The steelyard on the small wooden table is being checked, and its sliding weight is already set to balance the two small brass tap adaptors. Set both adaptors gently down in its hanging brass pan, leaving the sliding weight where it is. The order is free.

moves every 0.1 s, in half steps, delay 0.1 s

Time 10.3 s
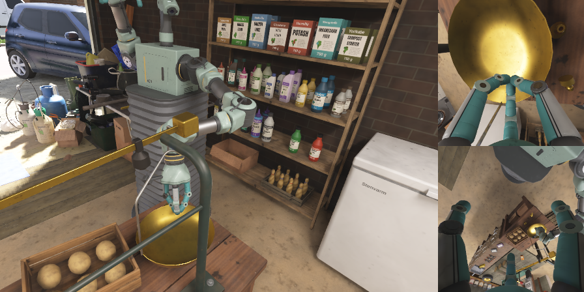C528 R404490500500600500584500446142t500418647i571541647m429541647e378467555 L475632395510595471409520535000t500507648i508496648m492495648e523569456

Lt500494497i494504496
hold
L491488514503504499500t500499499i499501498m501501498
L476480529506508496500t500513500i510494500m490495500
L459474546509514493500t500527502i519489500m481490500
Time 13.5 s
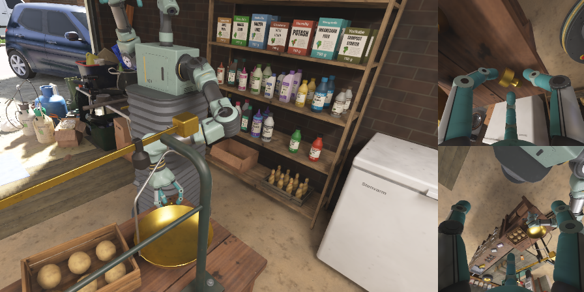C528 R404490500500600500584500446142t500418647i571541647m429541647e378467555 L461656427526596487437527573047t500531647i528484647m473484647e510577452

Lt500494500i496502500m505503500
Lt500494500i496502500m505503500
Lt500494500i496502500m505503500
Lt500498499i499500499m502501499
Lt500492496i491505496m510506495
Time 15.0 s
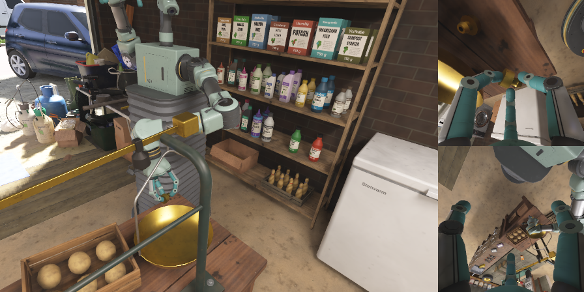C528 R404490500500600500584500446142t500418647i571541647m429541647e378467555 L459639420527595486443528577030t500523646i520488645m481488646e509569449

L504426427497512497500t500483492i483511491m518513490
L511446425497512497500
L517468421496512499500m518514489
L521488416498510499500
L524508413497510501500
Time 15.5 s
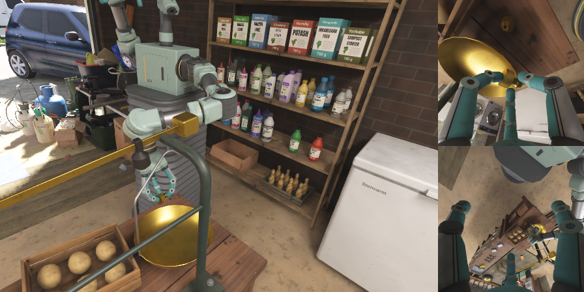C528 R404490500500600500584500446142t500418647i571541647m429541647e378467555 L461627402527595482451530582030t500522646i520488645m481488646e506560447

L522522414499510502500
L522532420499510502500
L517536432501510503500
L514536445499510502500
L510538461501508503500i484512491m517515489
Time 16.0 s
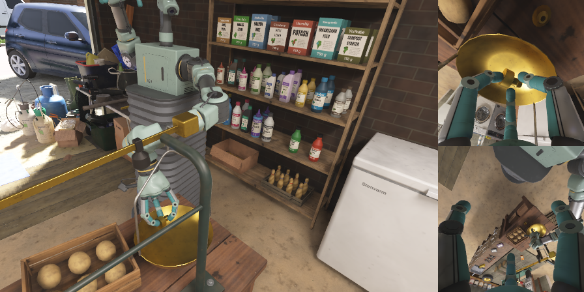C528 R404490500500600500584500446142t500418647i571541647m429541647e378467555 L465633383525595481457528586030t500522646i520488645m481488646e499563445

L507528477499506502500
L501514492499504502500
L500502500
hold
hold
hold
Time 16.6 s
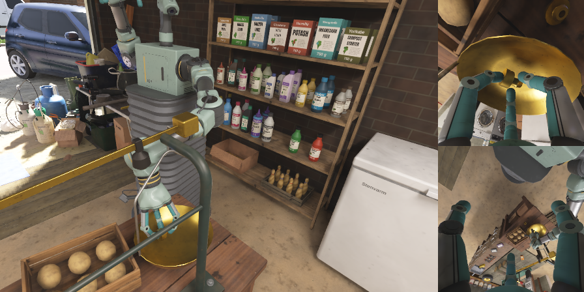C528 R404490500500600500584500446142t500418647i571541647m429541647e378467555 L466638379523595481460527587030t500523646i519488645m480488646e495567445

L501510503
L502522501499498502500
L502526501i485513491m517515489
L500518500
L499508502
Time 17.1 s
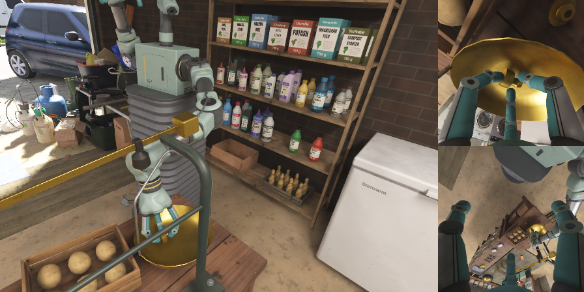C528 R404490500500600500584500446142t500418647i571541647m429541647e378467555 L467643378522596481459527587030t500523646i520489645m480488646e494569445

L499500504500500500500
hold
L500496504
hold
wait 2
Lt500491496i492506496m509508495
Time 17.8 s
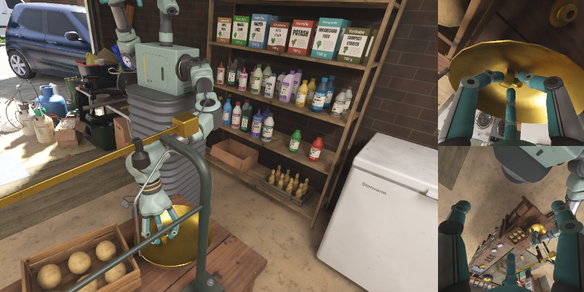C528 R404490500500600500584500446142t500418647i571541647m429541647e378467555 L467643378522596481458527587030t500523646i520489645m480489646e494569445

Lt500499500i499500500m501500500
Lt500501500i501499500m499499500
Lt500502500i502499500m498498500
Lt500503500i503499500m497499500
Lt500509500i507496500m492496500
hold
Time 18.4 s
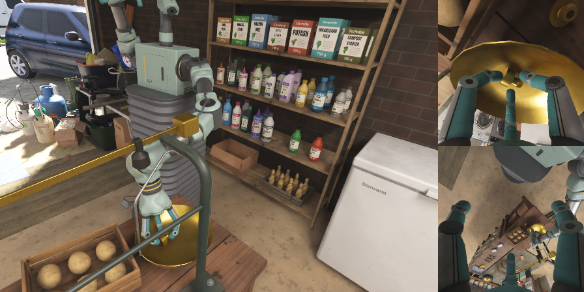C528 R404490500500600500584500446142t500418647i571541647m429541647e378467555 L467644378522596481459527587035t500526647i522488645m478487646e494569445

Li505497501
Li503498501
hold
L498484506
L495460509
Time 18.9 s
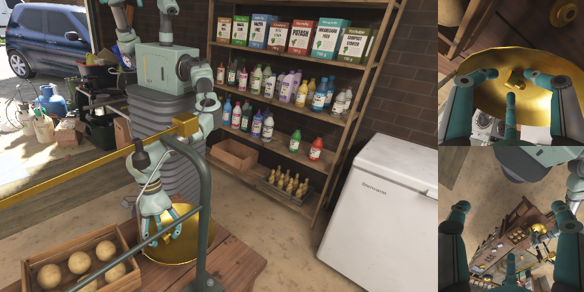C528 R404490500500600500584500446142t500418647i571541647m429541647e378467555 L467644378522596481458527587052t500534647i529483647m471483646e494569445

L489438513499496502500
L480426518499488504500e506470496
L467432526497478507500e500478496
L445446537495468509500
L425464546495464509500
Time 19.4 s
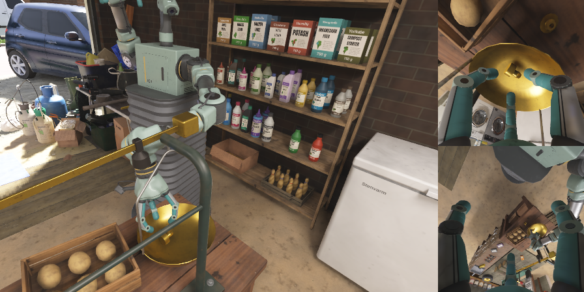C528 R404490500500600500584500446142t500418647i571541647m429541647e378467555 L462631381521596481450527583052t500534647i529483647m471483646e497564445

L411482554495462509500
R499500504 L412502557495460509500
L423526556493460506500
L440544550492462503500e458526497
L459558540492468503500e466530500
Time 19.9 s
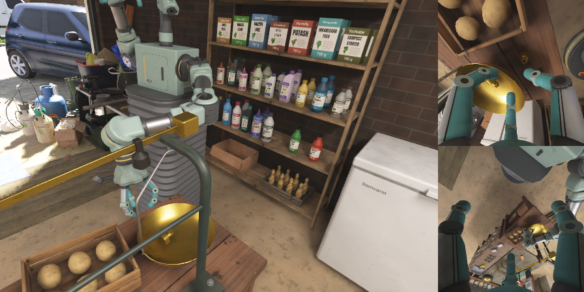C528 R404490500500600500584500446142t500418647i571541647m429541647e378467555 L444631393520596483426526562052t500534647i529483647m471483646e490564444

L479560526491472501500e473528503
L494556517491476501500e480528503
L498540510492480499500
hold
hold
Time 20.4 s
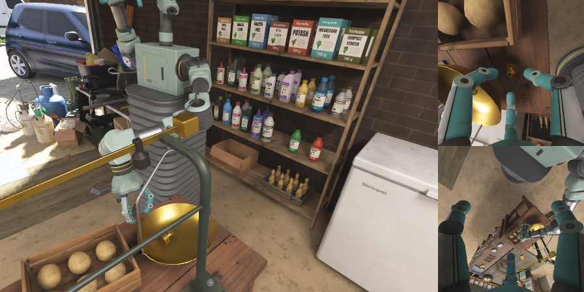C528 R404490500500600500584500446142t500418647i571541647m429541647e378467555 L440643398523595481415530544052t500534647i529483647m471483646e486570444

hold
L509516499
L516538497
L520552497
L517548496498502499500
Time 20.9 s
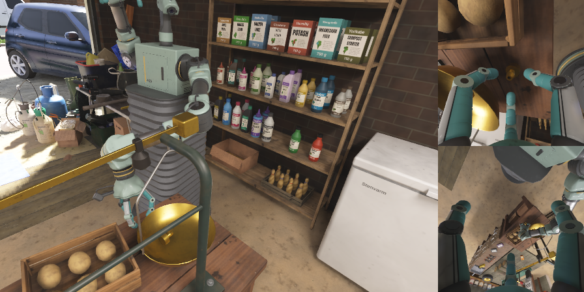C528 R404490500500600500584500446142t500418647i571541647m429541647e378467555 L442648397524595481415530544052t500534647i529483647m471483646e485572445

L512538496
L508528497
L504516500
L501504503
hold
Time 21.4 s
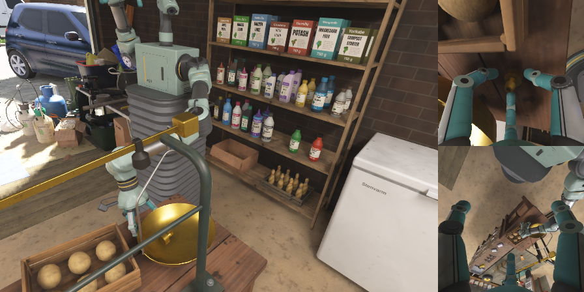C528 R404490500500600500584500446142t500418647i571541647m429541647e378467555 L444656396524595481416530544052t500534647i529483647m471483646e485577446

hold
Lt500495500i496502500m503502500
hold
Lt500495500i496502500m503502500
Lt500495500i496502500m503502500
Lt500495500i496502500m503502500
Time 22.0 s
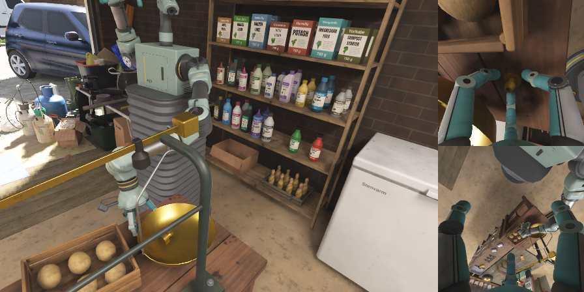C528 R404490500500600500584500446142t500418647i571541647m429541647e378467555 L444656396524595480416530544044t500529647i526485647m474485646e485577446

Lt500495500i496502500m503502500
Lt500495500i496503500m503502500
Lt500495500i496503500m503502500
Lt500495500i496503500m503502501
Lt500500499i499500500m503502501
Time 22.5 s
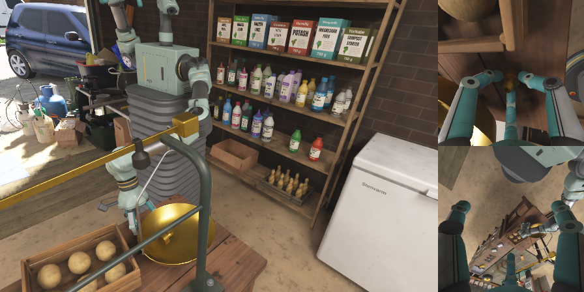C528 R404490500500600500584500446142t500418647i571541647m429541647e378467555 L444656396524595480416530544032t500522647i521488647m478487646e485577446

Lt500496499i495503498m503502499
Lt500490495i487508493m511506494
Lt500484493i480512489m518510490
Lt500487495i484509492m514508493
L496486505t500488495
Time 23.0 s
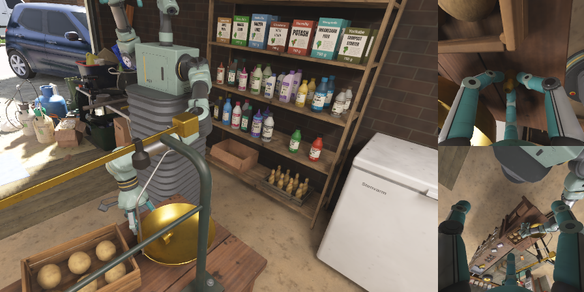C528 R404490500500600500584500446142t500418647i571541647m429541647e378467555 L444656396524595480416530544027t500520646i519489646m480489646e485577446

L491466507
L487440512499496502500
L483416517501494503500i485510493m514507494
L491400518502490501500
L504390517500490500500i484510492m515507493
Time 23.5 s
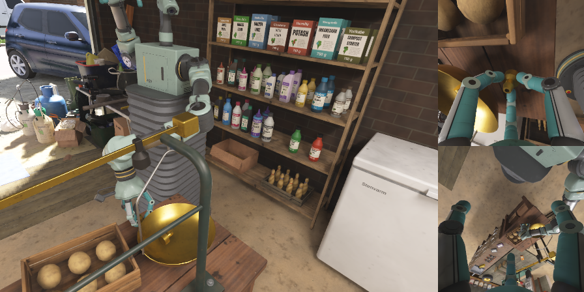C528 R404490500500600500584500446142t500418647i571541647m429541647e378467555 L442646398523595481414529542027t500520646i519489646m480489646e486572445

L530398511499488497500t500486493i482511490m517508491
L556416504499488497500t500484493i480512489m519510490
L575442494499490497500t500484492i479513488m520510489
L587468486499492497500
L591494479499492497500e553504513
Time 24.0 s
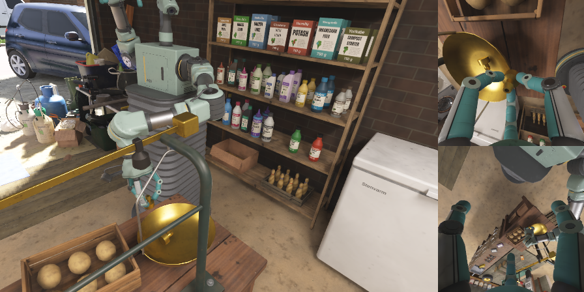C528 R404490500500600500584500446142t500418647i571541647m429541647e378467555 L452627398526595482411531535027t500519646i519489646m480489645e495560444

L594514471499490497500
L590530470498490499500t500489495i485509492m513507494
L578538470500492500500
L560542476501492503500
L542542484501492503500
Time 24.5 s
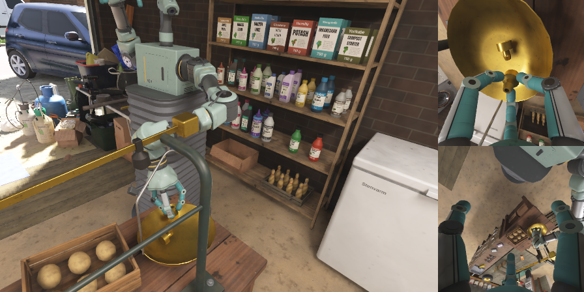C528 R404490500500600500584500446142t500418647i571541647m429541647e378467555 L471631392528595484410531529027t500520646i519489646m480489645e506562447

L527532491
L512518496
L504504501500500500500
hold
hold
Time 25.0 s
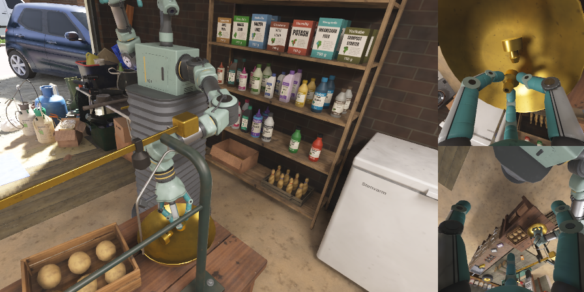C528 R404490500500600500584500446142t500418647i571541647m429541647e378467555 L477639389527595486408530526027t500520646i519489646m480489645e507566448

hold
L499512502
L497526501
L497530501
L497522501
hold
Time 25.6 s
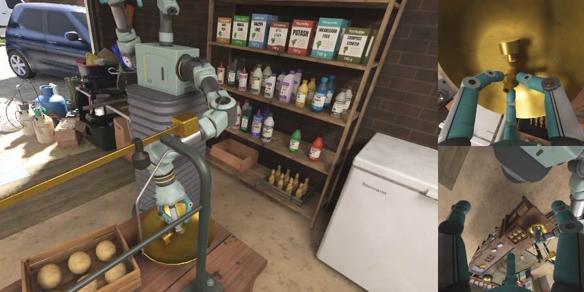C528 R404490500500600500584500446142t500418647i571541647m429541647e378467555 L477643389527595486408530526027t500520646i519489646m480489645e506568448

L499502504
hold
hold
hold
Lt500494498i492505497m507503498
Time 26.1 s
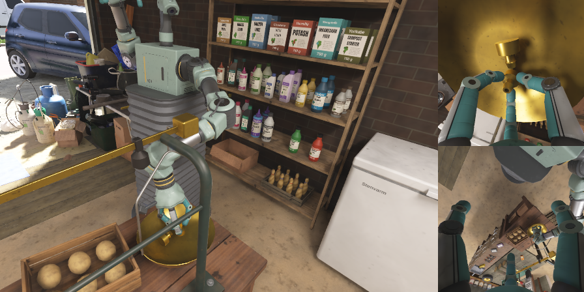C528 R404490500500600500584500446142t500418647i571541647m429541647e378467555 L476644388527595486408530526027t500520646i520489646m480489645e506569448

Lt500501500i499500500m501500500
Lt500502500i501499500m499499500
Lt500503500i502499500m498499500
Lt500503499i503498499m497498499
Lt500509500i507496500m493496500
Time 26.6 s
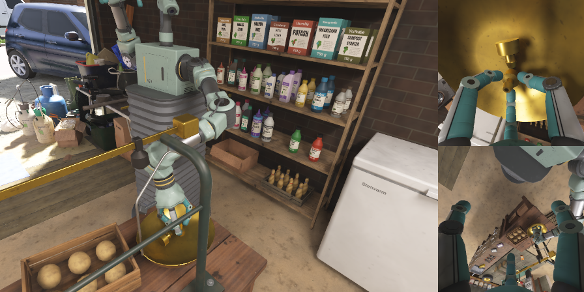C528 R404490500500600500584500446142t500418647i571541647m429541647e378467555 L476644388527595486408530526032t500522646i522488647m478488646e506569448

Lt500513500i509495500m490494500
Lm493496501
hold
hold
L496482505i501499500
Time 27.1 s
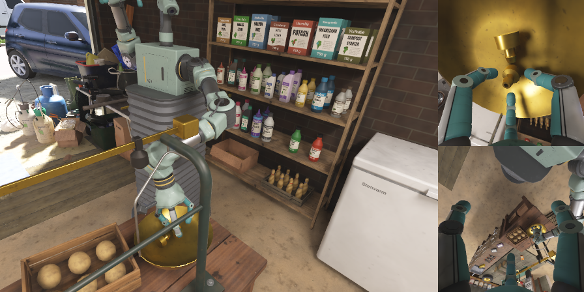C528 R404490500500600500584500446142t500418647i571541647m429541647e378467555 L476644388527595486408530526055t500536646i530483647m469482646e506569448

L493458508
L482432513
L467418520
L445418533
L423428546
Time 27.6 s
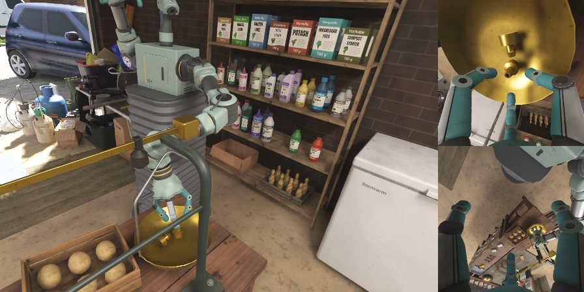C528 R404490500500600500584500446142t500418647i571541647m429541647e378467555 L474635390527595485408530526056t500536646i531482647m469482647e507564448

L406438556
L401446559
L405452558502500501500
L414458557
L427462552
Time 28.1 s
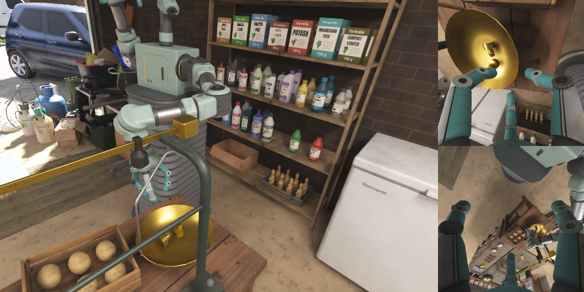C528 R404490500500600500584500446142t500418647i571541647m429541647e378467555 L454621401527595485408530526056t500536646i531482647m469482647e499557445

L436468546502500501500
L453476534e464498493
L473486520
hold
hold
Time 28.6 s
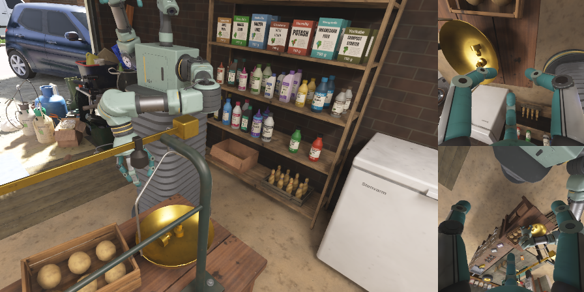C528 R404490500500600500584500446142t500418647i571541647m429541647e379468555 L441616410526595486408529527056t500536646i531482647m469482647e491554443

hold
hold
hold
hold
hold
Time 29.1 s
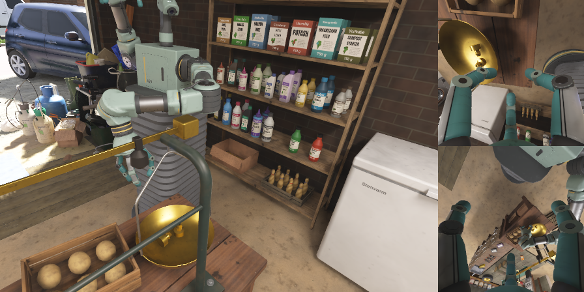C528 R404490500500600500584500446142t500418647i571541647m429541647e379468555 L441616410526596487408529527056t500536646i531482647m469482647e491554443

hold
hold
hold
hold
hold
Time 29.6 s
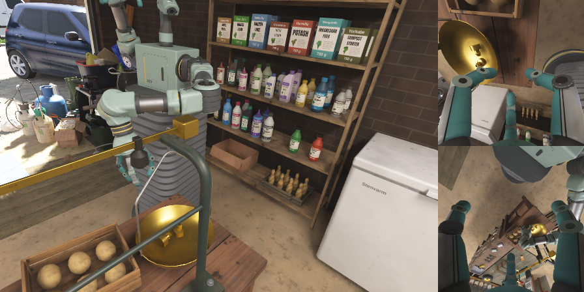C528 R404490500500600500584500446142t500418647i571541647m429541647e379468555 L441616410526596487408529527056t500536646i531482647m469482647e491554443

hold
hold
hold
hold
hold
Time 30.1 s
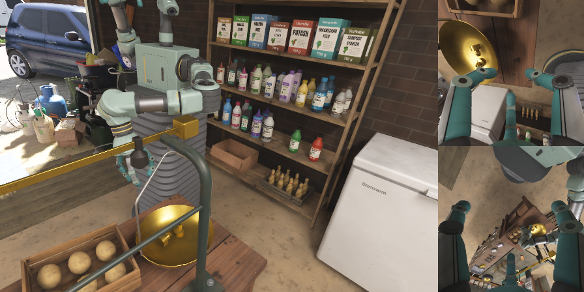C528 R404490500500600500584500446142t500418647i571541647m429541647e379468555 L441616410526596487408529527056t500536646i531482647m469482647e491554443

done
